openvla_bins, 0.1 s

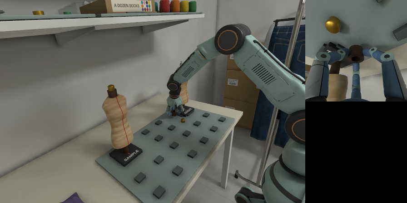R 140 66 1045, 8 68 73, -91 -26 34, 34, tips 0 -26 146, 22 13 146, -20 12 146. Base. Camera 569, -10 -90 -41

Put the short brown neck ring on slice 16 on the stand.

133 123 120 128 128 128 34 128 128 128 128 128 128 128 128 128 128 128 128
